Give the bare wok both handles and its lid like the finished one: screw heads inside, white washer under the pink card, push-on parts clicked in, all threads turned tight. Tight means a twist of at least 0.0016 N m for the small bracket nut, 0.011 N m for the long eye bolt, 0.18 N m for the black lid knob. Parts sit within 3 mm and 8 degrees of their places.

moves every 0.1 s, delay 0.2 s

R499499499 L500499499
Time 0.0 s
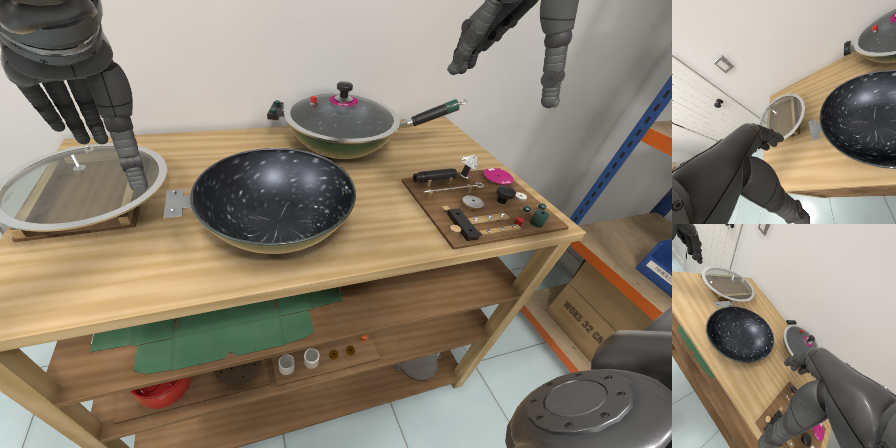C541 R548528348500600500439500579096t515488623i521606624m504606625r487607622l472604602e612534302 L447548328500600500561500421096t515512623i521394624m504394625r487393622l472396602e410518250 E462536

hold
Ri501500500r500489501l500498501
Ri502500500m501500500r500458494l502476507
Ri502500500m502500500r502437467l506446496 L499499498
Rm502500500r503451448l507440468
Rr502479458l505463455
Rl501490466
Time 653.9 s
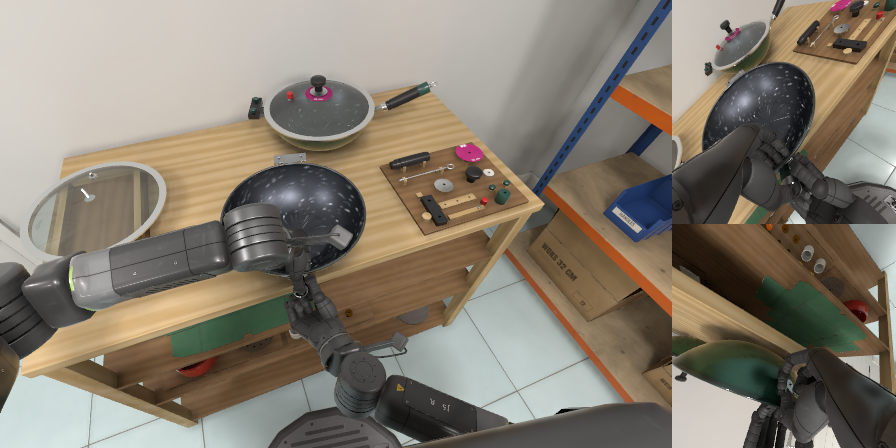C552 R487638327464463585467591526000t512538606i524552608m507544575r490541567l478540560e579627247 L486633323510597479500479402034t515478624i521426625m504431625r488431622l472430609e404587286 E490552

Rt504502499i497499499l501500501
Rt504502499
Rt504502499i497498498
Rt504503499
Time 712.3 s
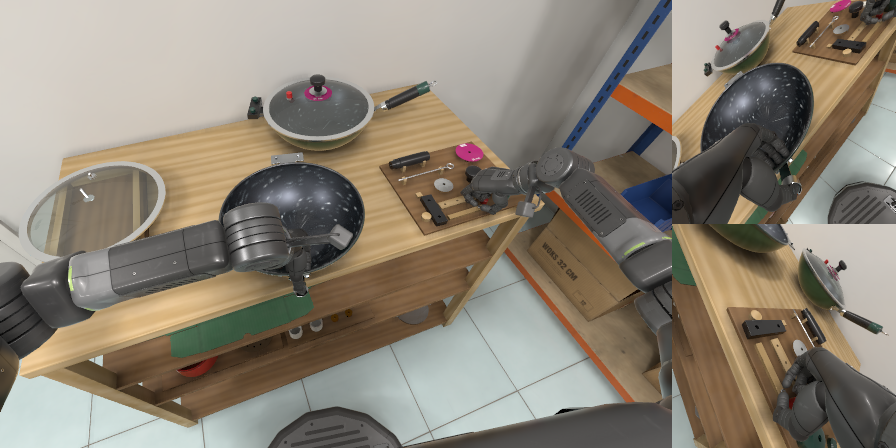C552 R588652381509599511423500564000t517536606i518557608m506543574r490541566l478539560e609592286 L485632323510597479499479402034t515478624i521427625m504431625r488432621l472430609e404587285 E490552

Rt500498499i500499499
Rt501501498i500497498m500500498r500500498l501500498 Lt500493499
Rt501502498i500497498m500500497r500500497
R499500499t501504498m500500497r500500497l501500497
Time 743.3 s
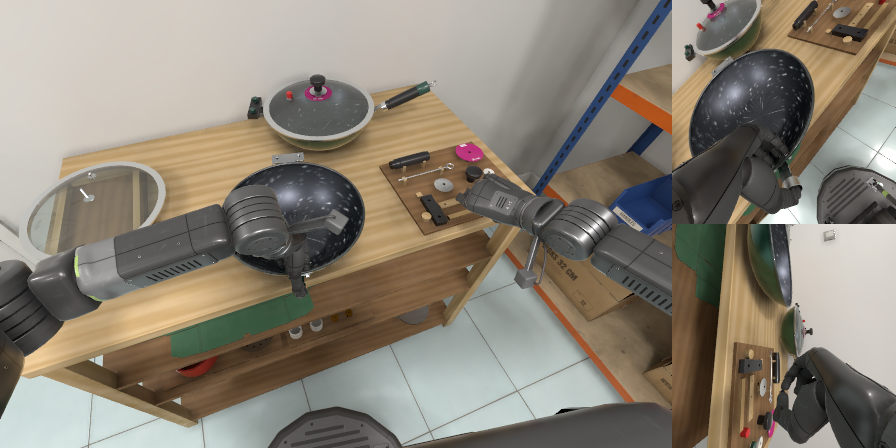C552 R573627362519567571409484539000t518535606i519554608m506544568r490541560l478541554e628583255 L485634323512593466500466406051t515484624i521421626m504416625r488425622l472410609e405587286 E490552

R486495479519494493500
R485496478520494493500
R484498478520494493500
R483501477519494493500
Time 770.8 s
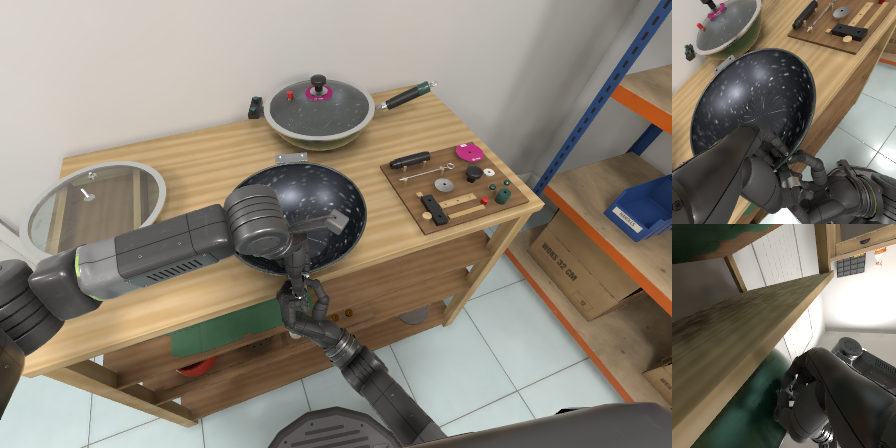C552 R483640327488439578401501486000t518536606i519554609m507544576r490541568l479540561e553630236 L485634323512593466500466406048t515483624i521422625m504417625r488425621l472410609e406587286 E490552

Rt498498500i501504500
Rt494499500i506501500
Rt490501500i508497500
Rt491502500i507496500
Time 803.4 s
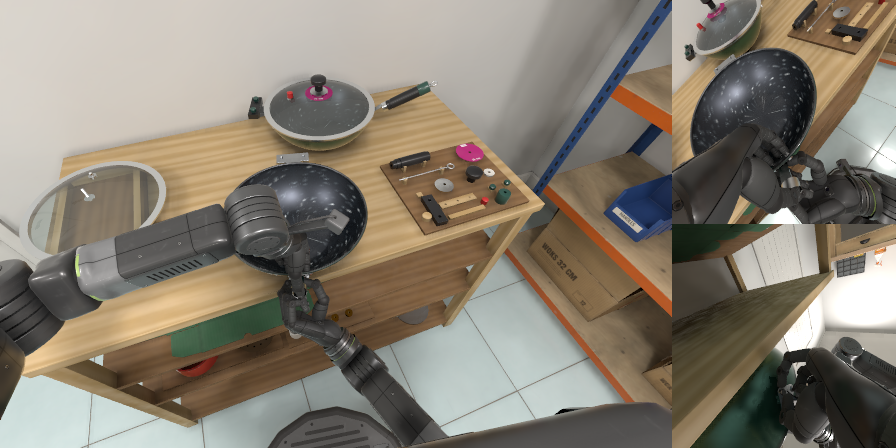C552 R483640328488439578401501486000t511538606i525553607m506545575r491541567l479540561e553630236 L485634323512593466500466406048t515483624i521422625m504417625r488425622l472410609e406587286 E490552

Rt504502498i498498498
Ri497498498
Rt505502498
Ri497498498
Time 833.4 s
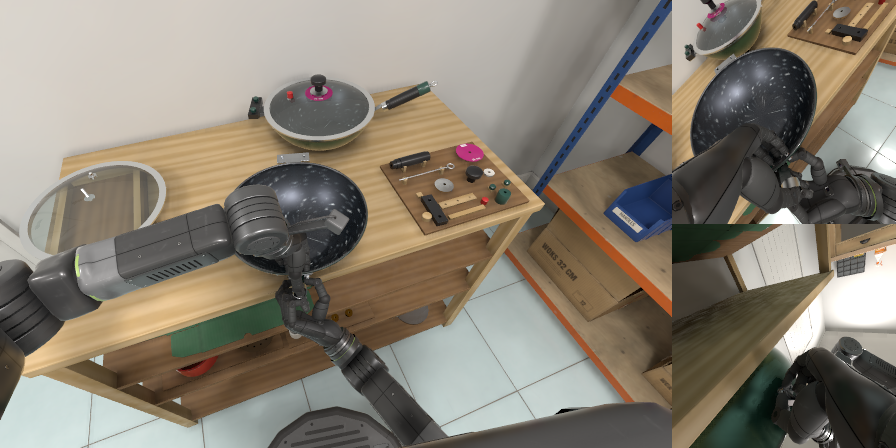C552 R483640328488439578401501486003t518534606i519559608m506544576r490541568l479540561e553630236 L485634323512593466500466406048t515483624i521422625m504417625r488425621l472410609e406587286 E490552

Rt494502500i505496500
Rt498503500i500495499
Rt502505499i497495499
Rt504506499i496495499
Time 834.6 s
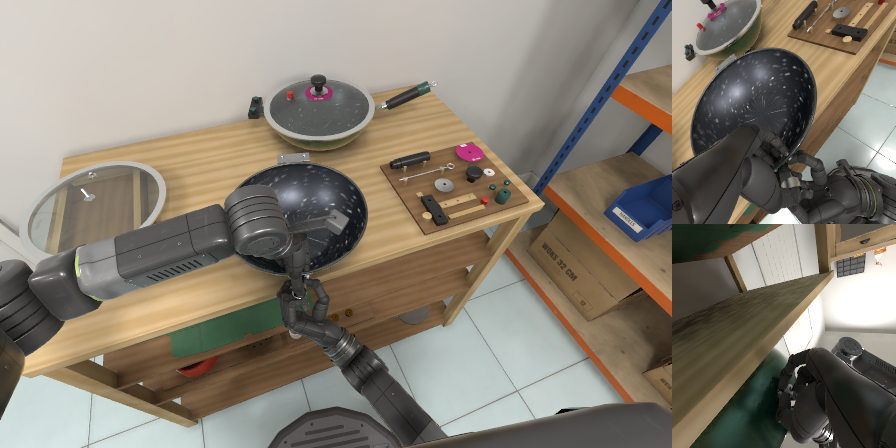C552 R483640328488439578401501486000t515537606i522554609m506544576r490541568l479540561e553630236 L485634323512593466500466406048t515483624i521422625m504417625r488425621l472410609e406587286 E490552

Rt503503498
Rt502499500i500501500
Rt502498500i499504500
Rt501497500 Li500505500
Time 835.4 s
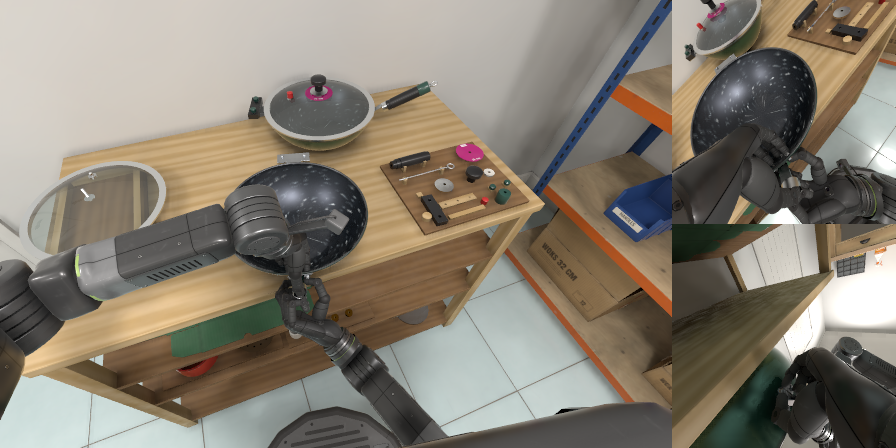C552 R483640328488439578401501486003t516534606i521559608m506544576r490541568l479540561e553630236 L485634323512593466500466406048t515483624i522422625m504417625r488425621l472410609e406587286 E490552

Rt496503500i502496500
Rt501504499i498495499
Rt504505499i497494499
Ri497496499 Lm500504499
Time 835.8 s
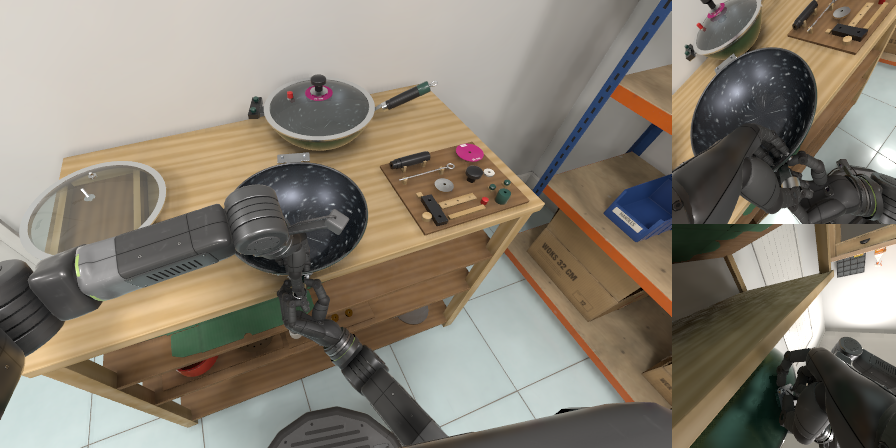C552 R483640328488439578401501486000t509536606i527555608m506544576r490541568l479540561e553630236 L485634323512593466500466406048t515483624i522422625m504417625r488425621l472410609e406587286 E490552

Rt504503500
Ri497498498
Rt504502498
Rt504502498i497498498 Lt501492499i499505499
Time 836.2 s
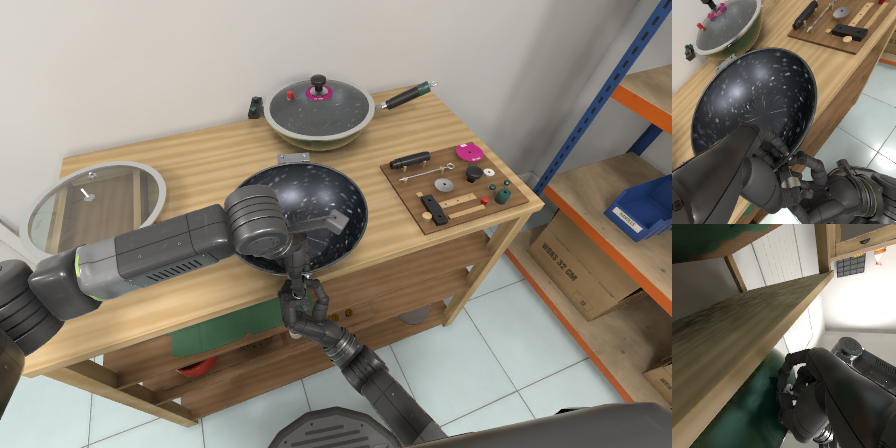C552 R483640328488439578401501486000t512537606i524553609m506544576r490541568l479540561e553630236 L485634323512593466500466406048t515483624i522422625m504417625r488425621l472410609e406587286 E490552

Rt504502498
Rt504502498i497497498
Rt504503499
hold
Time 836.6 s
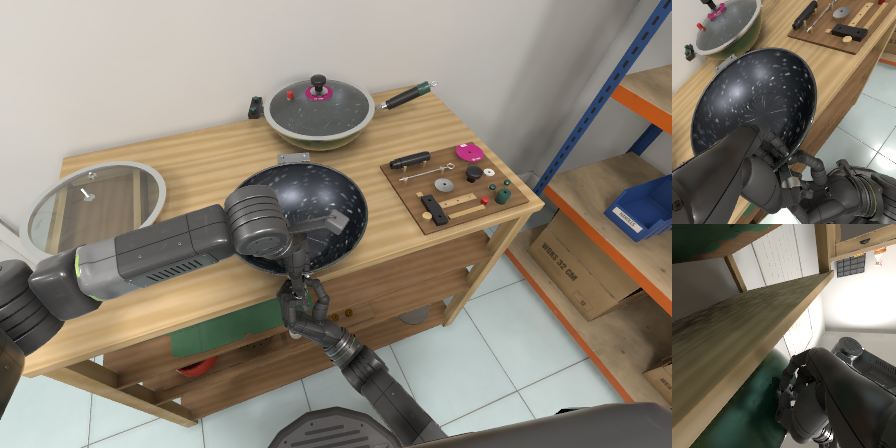C552 R483640328488439578401501486000t515536606i521554609m506544576r490541568l479540561e553630236 L485634323512593466500466406048t515483624i521422625m504417625r488425621l472410609e406587286 E490552

Rt502500500i500501500 Lt500492499r499500501
Rt502499499i500503500
Rt501497499i499505500
Rt499497500i501504500 Li500505500r500502500
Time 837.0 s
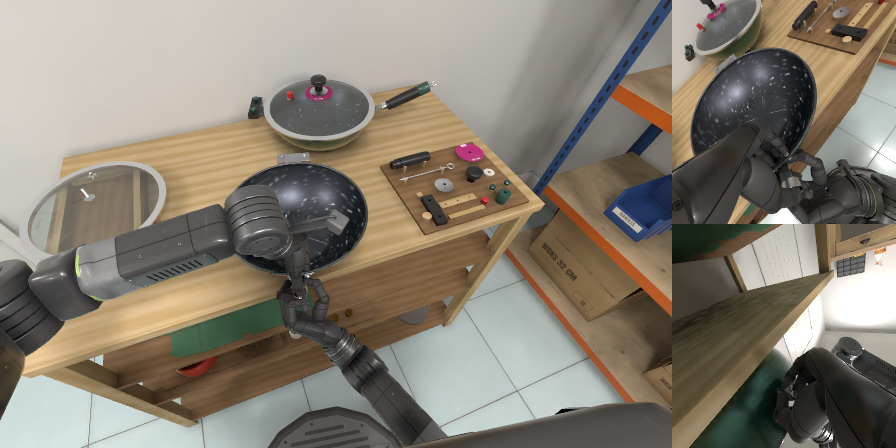C552 R483640328488439578401501486000t518536606i519555608m506544576r490541568l479540561e553630236 L485634323512593466500466406048t515483624i521422625m504417625r487424622l472410609e406587286 E490552

Rt495499500i504502500
Rt492501500i507498500
Rt491502500i507497500
Rt495502500i504496499
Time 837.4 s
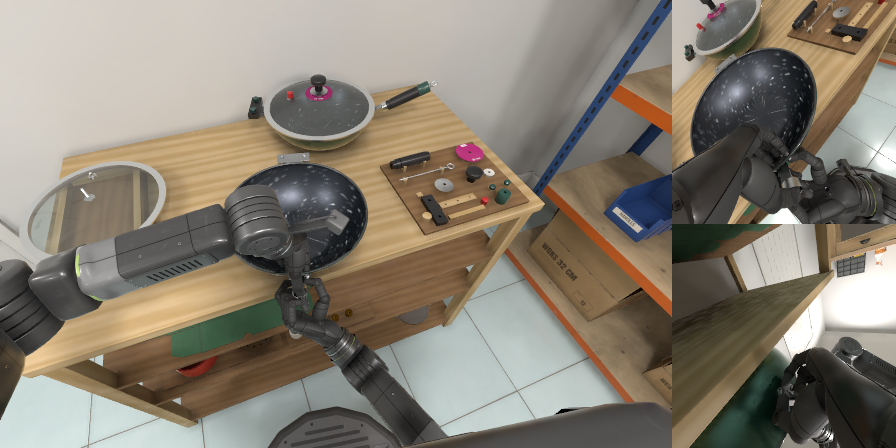C552 R483640328488439578401501486003t516534605i522559608m506544576r490541568l479540561e553630236 L485634323512593466500466406048t515483624i521422625m504417625r487424622l472410609e406587286 E490552

Rt500503500i500495499
Rt503505500i497494499 Lr500501500
Rt504505499i496495499
hold
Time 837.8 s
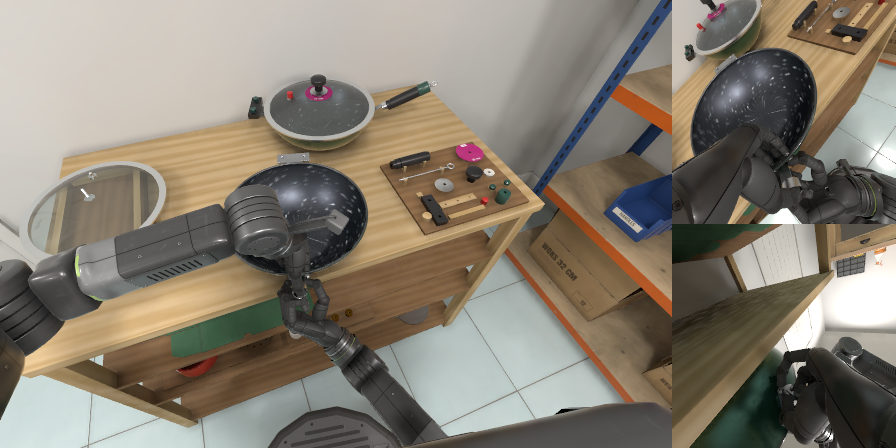C552 R483640328488439578401501486000t510537606i526554608m506544576r490541568l479540561e553630236 L485634323512593466500466406048t515483624i521422625m504417625r487425622l472410609e406587286 E490552

Rt503503499
Rt504502499 Lt499492500m500503500
Ri497498498
Rt505502498
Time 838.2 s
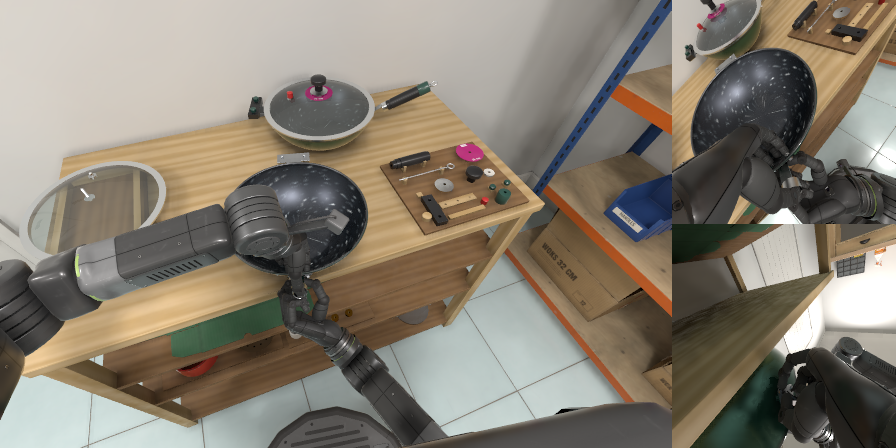C552 R483640328488439578401501486000t512537606i524553609m506544576r490541568l479540561e553630236 L485634323512593466500466406048t515483624i521422625m504417625r487425622l472410609e406587286 E490552

Ri497498498 Lt500492499
Rt504502498i498497498
hold
hold
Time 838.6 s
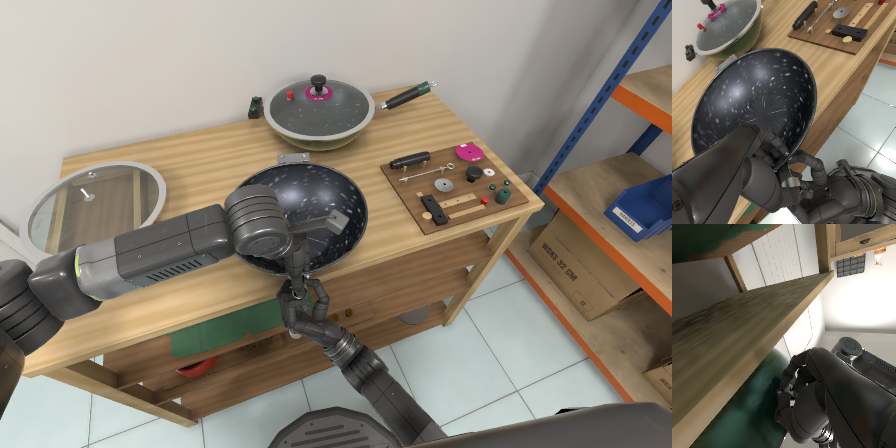C552 R483640328488439578401501486000t516536606i521554608m506544576r490541568l479540561e553630236 L485634323512593466500466406048t515483624i521422625m504417625r487424622l472410609e406587286 E490552

Rt501499500i499502500
Rt501498500i499505500
Rt500497500
Rt497498500i503503500
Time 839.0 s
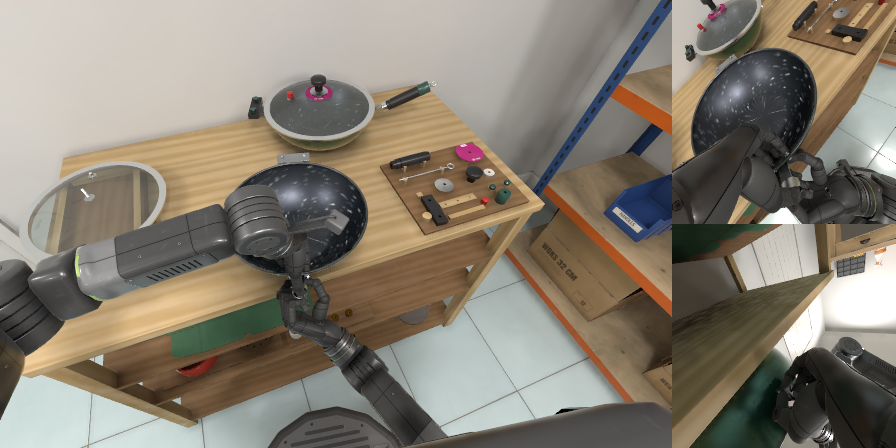C552 R483640328488439578401501486000t519536606i519555608m506544576r490541568l479540561e553630236 L485634323512593466500466406048t515483624i521422625m504417625r487424622l472410609e406587286 E490552

Rt493500500i506500500
Rt491502500i508497500
Rt493502500i505496500
Rt497503500i501495500
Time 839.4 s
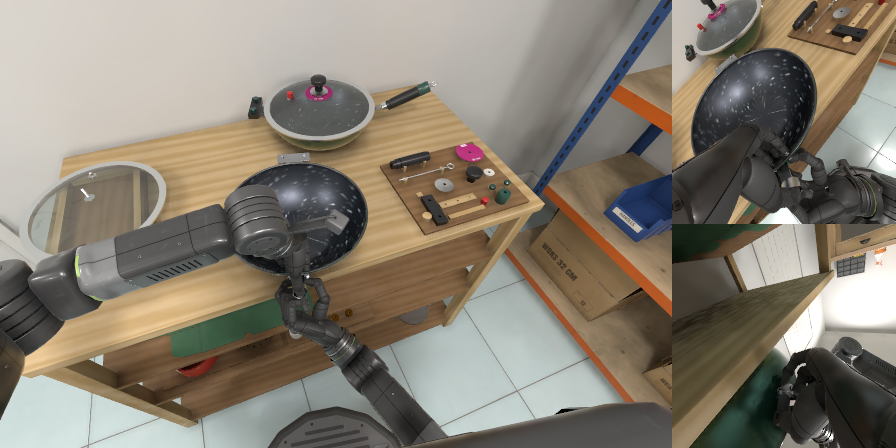C552 R483640328488439578401501486003t514534606i523559608m506544576r490541568l479540561e553630236 L485634323512593466500466406048t515483624i521422625m504417625r487424622l472410609e406587286 E490552

Rt502504499i498495499
Rt504505499i496494498 Lr501501499
Ri497496499
Rt503503499
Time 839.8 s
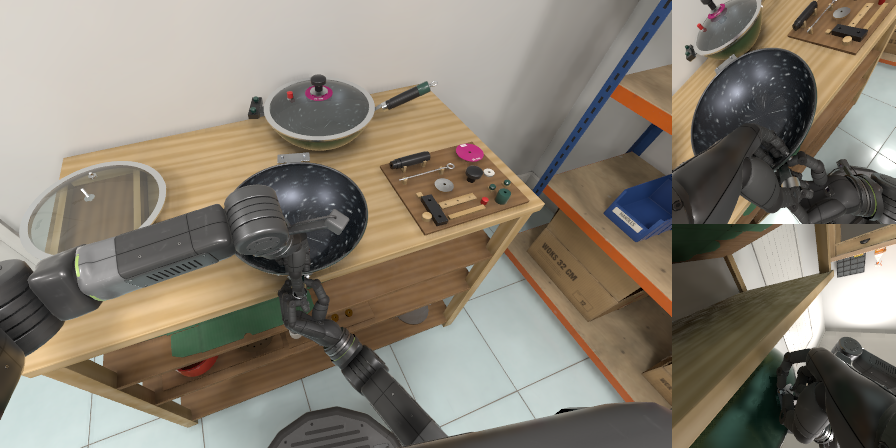C552 R483640328488439578401501486000t511538606i525552608m506544576r490541568l479540561e553630236 L485634323512593466500466406048t515483624i521422625m504417625r487425622l472410609e406587286 E490552

Rt503503499i498498499 Lr500501500
Rt504502499i497498498
Rt504502498
Rt504502498i497497498
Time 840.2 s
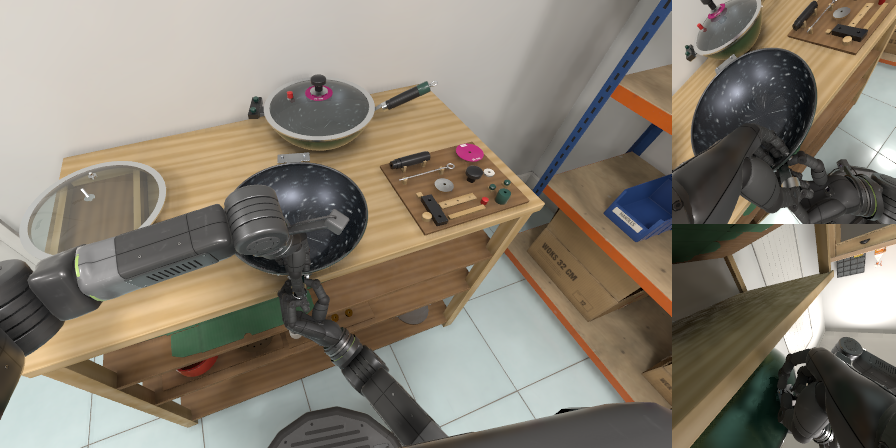C552 R483640328488439579401501486000t512537606i524553609m506544576r490541568l479540561e553630236 L485634323512593466500466406048t515483624i521422625m504417625r488425621l472410609e406587286 E490552

Rt504503498
Ri498497498
Rt503503498
Rt502499500i499501500
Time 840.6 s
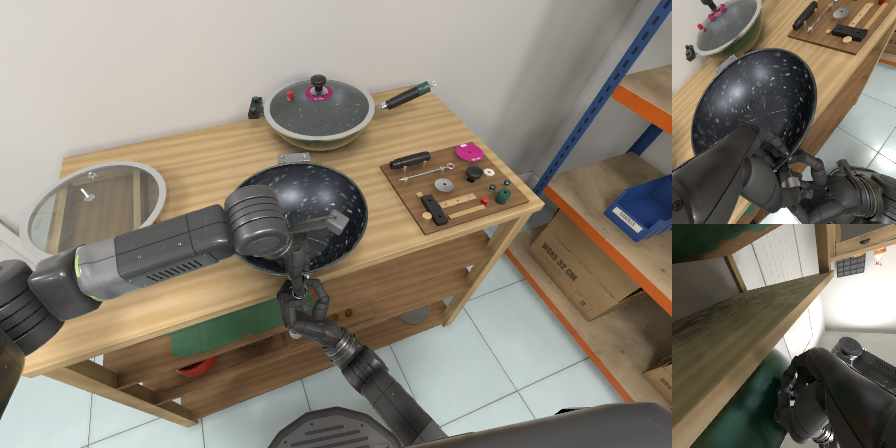C552 R483640328488439578401501486000t517536606i520554609m506544576r490541568l479540561e553630236 L485634323512593466500466406048t515483624i521422625m504417625r488425621l472410609e406587286 E490552

Rt502498500i500504500
Rt501497500i500505500
Rt498498500i501504500
Rt494499500i504501500
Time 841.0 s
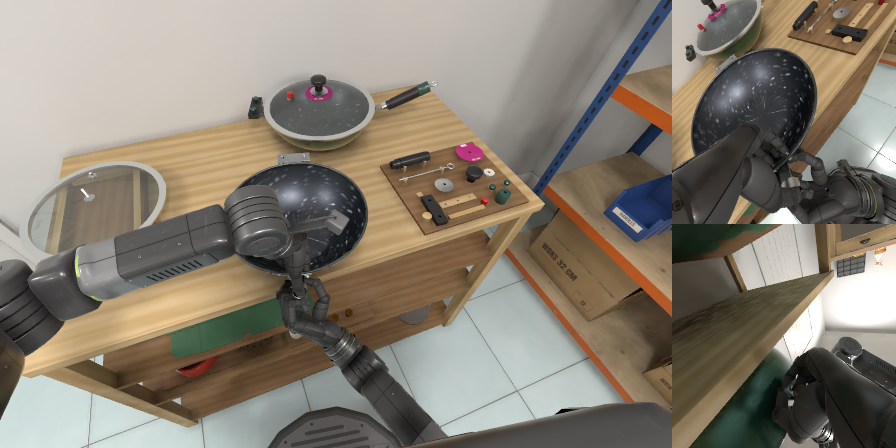C552 R483640328488439578401501486001t519535606i519556608m506544576r490541568l479540561e553630236 L485634323512593466500466406048t515483624i521422625m504417625r488425621l472410609e406587286 E490552

Rt491501500i507498500
Rt492502500i507497500
Rt496503500i504496499
Rt500504500i499495499 Lt499492499
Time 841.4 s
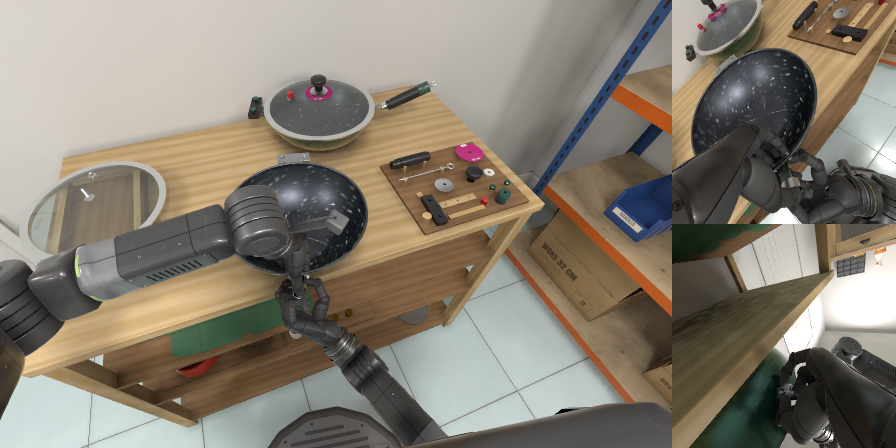C552 R483640328488439578401501486002t510534606i526558609m506544576r490541568l479540561e553630236 L485634323512593466500466406048t515483624i521422625m504417625r488425621l472410609e406587286 E490552

Rt503505499i496494499
Rt504504499i496495499
Lt500492499
Rt503503499
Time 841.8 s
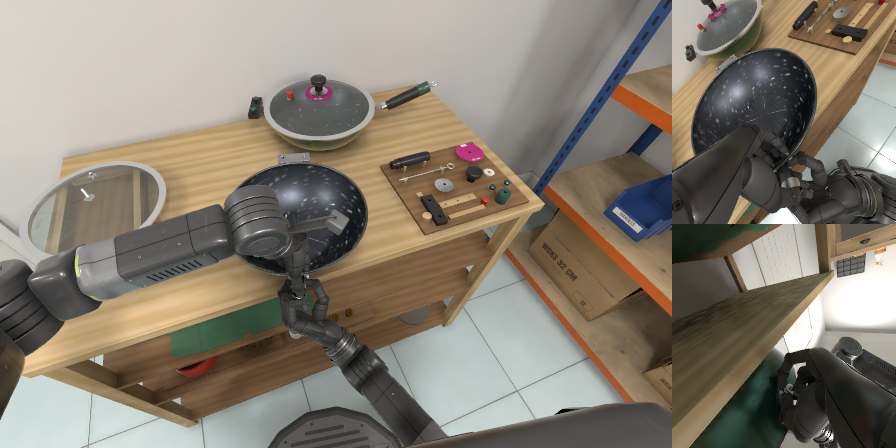C552 R483640328488439578401501486000t511538606i525553608m506544576r490541568l479540561e553630236 L485634323512593466500466406048t514483624i521422625m503417625r488425621l472410609e406587286 E490552

Rt504502498i498497498
Ri497498498
Rt505502498i497498498
Ri497498498
Rt504503499
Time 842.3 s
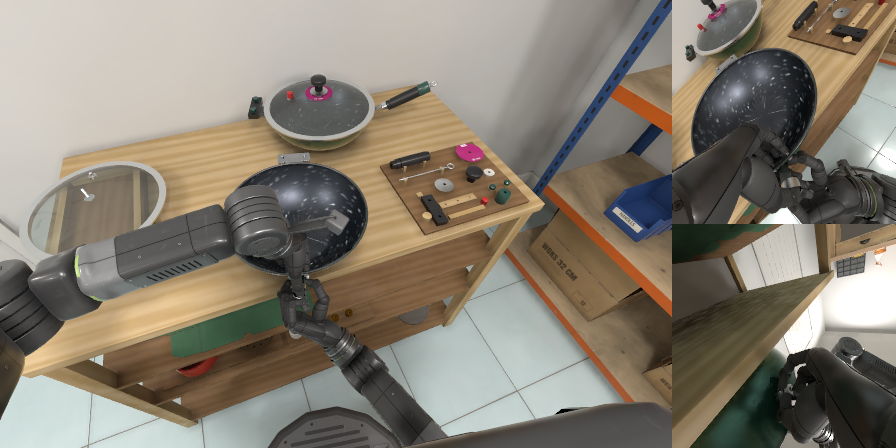C552 R483640328488439578401501486000t514537606i523554609m506544576r490541568l479540561e553630236 L485634323512593466500466406048t515483624i521422625m504417625r488425621l472410609e406587286 E490552

hold
Rt502500500i499500500
Rt502499500i499502500
Rt501497499i499505500
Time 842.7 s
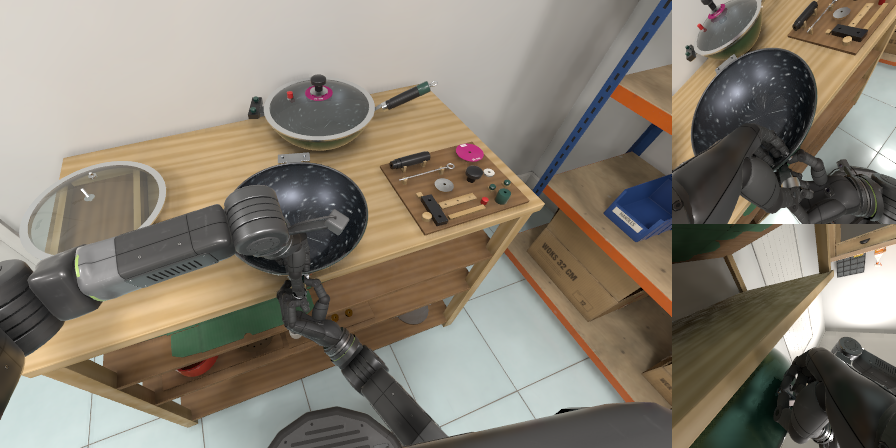C552 R483640328488439578401501486000t517536606i519554608m506544576r490541568l479540561e553630236 L485634323512593466500466406048t515483624i521422625m504417625r488425621l472410609e406587286 E490552

Ri500504500
Rt496498500i504502500
Rt492500501i507499500
Rt491502501i508497500
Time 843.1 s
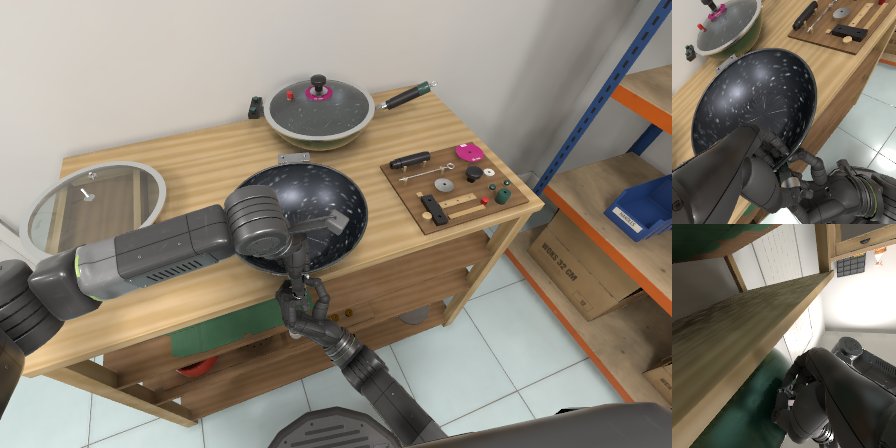C552 R483640328488439578401501486003t519534605i519559608m506544576r490541568l479540561e553630236 L485634323512593466500466406048t515483624i521422625m504417625r488425621l472410609e406587286 E490552

Ri504496500
Rt499504499i501496499
Rt502505499i497495499
Rt503505499i496495499
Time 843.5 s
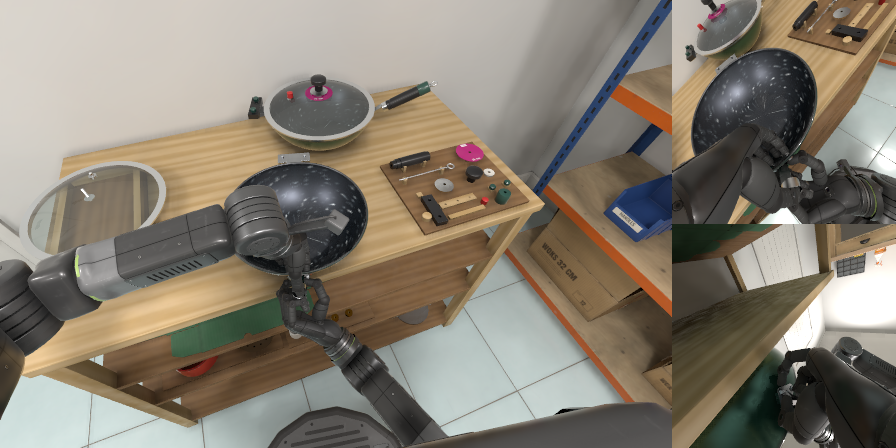C552 R483640328488439578401501486000t510535606i527556608m506544576r490541568l479540561e553630236 L485634323512593466500466406048t515483624i521422625m504417625r488425621l472410609e406587286 E490552

Rt504503499
Lm501502500
Ri498497498
Rt503502499i497498498
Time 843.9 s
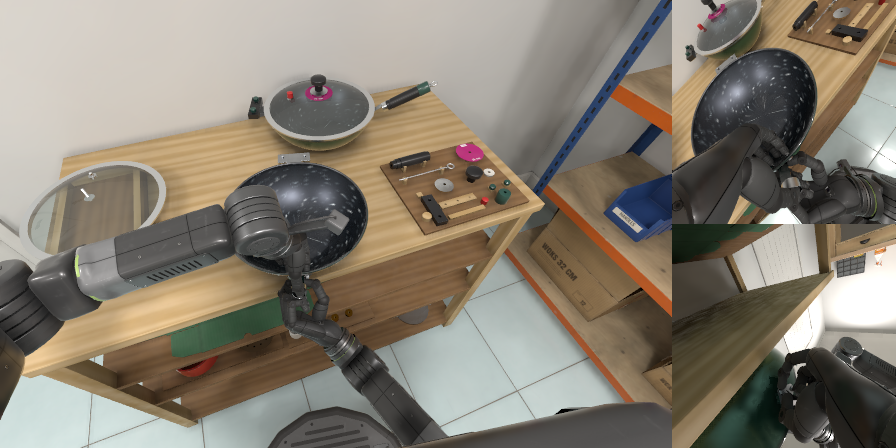C552 R483640328488439579401501486000t511537606i524553609m506544576r490541568l479540561e553630236 L485634323512593466500466406048t515483624i521422625m503417625r488425621l472410609e406587286 E490552

Rt504502499
Rt505502499i497497498
Rt504503498
Rt503503498i498497498
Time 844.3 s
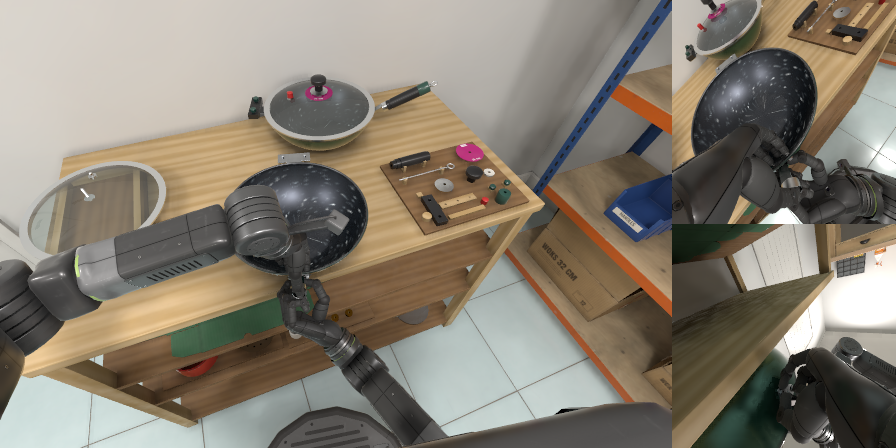C552 R483640328488439579401501486000t514537606i522554609m506544576r490541568l479540561e553630236 L485634323512593466500466406048t515483624i521422625m504417625r488425621l472410609e406587286 E490552

Rt502503498 Lm500503500
Rt501499499i499501499
Rt501498499i499504499
Rt501497500i500505500
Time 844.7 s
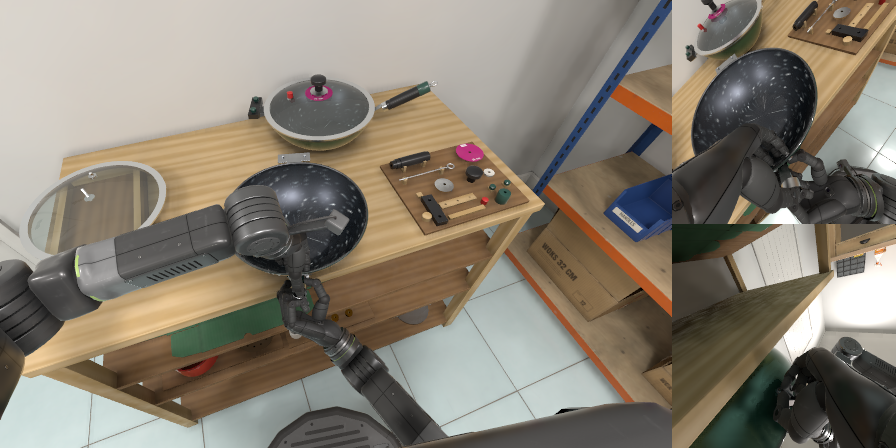C552 R483640328488439578401501486000t518536606i519554609m506544576r490541568l479540561e553630236 L485634323512593467500466406048t515483624i521422625m504417625r488425621l472410609e406587286 E490552

Rt498498500i502503500 Lt501492499
Rt494500500i506500500
Rt491501500i508498500
Rt492502501i506497500
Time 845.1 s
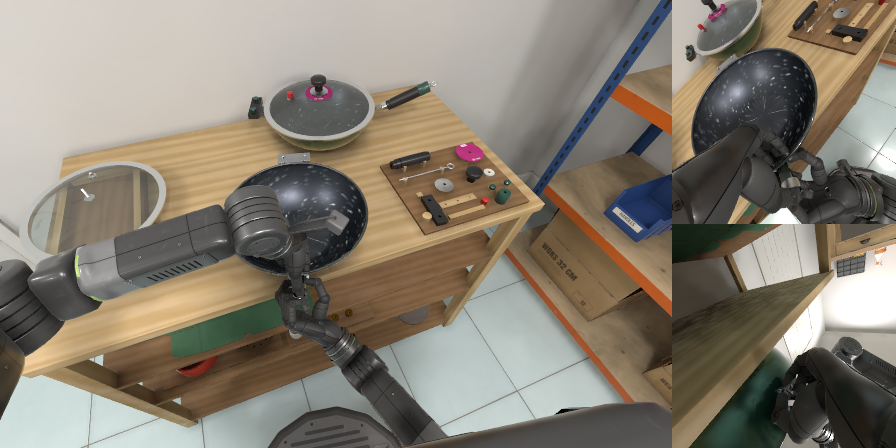C552 R483640328488439578401501486003t518533605i519559608m506544576r490541568l479540561e553630236 L485634323512593466500466406048t515483624i521422625m504417625r488425621l472410609e406587286 E490552

Rt497503501i502496500 Lt500492499
Rt501504500i498495499 Lm499502500
Rt503505499i496494499
Rt504504499
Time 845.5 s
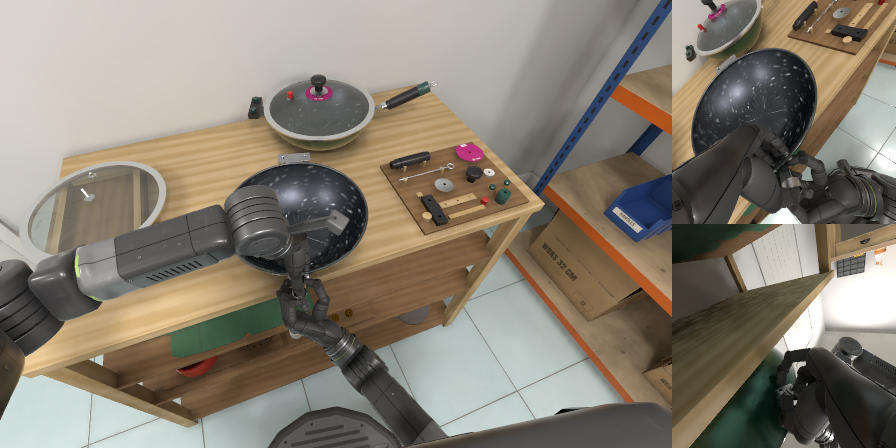C552 R483640328488439578401501486000t509536606i527556608m506544576r490541568l479540561e553630236 L485634323512593467500466406048t515483624i521422625m504417625r488425621l472410609e406587286 E490552

hold
Rt504503499
Rt504502498i498498498
Rt504502498i497498498
Rt504502498i496498498
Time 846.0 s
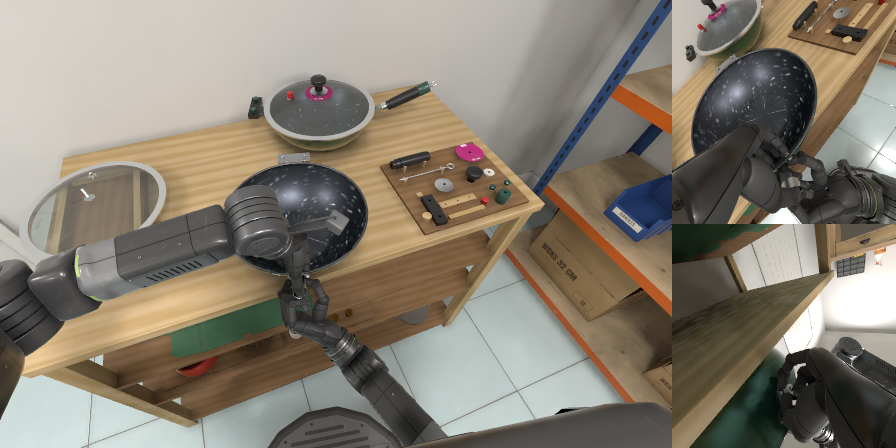C552 R483640328488439578401501486000t512537607i524553609m506544576r490541568l479540561e553630236 L485634323512593467500466406048t515483624i521422625m503417625r488425621l472410609e406587286 E490552

Rt504502498
Rt504503498
hold
Rt502500500i499501500
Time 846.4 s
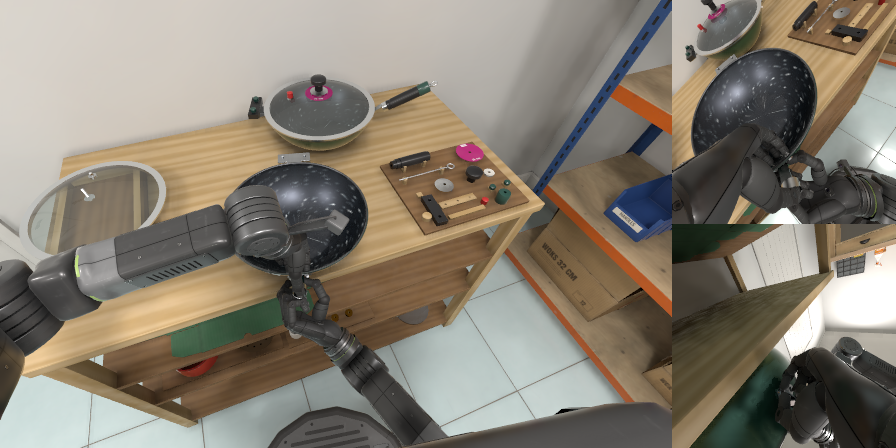C552 R483640328488439578401501486000t516536606i520554608m506544576r490541568l479540561e553630236 L485634323512593467500466406048t515483624i521422625m503417625r488425621l472410609e406587286 E490552

Rt502499500i499503500
Rt502497500i499505500
Rt499498500i500504500
Rt495499500i504502500
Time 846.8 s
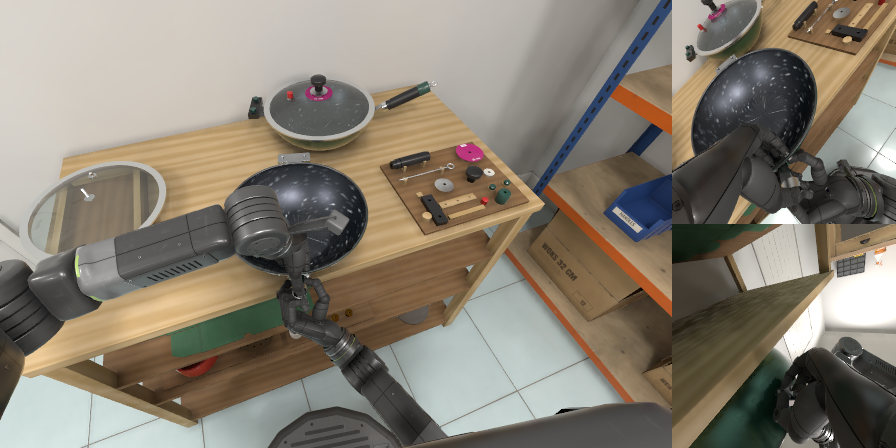C552 R483640328488439578401501486000t518536606i519555608m506544576r490541568l479540561e553630236 L485634323512593467500466406048t515483624i521422625m503417625r488425621l472410609e406587286 E490552

Rt492501500i507499500
Rt492501500i508497500
Rt495502500i504496500
Rt499503499i500495499
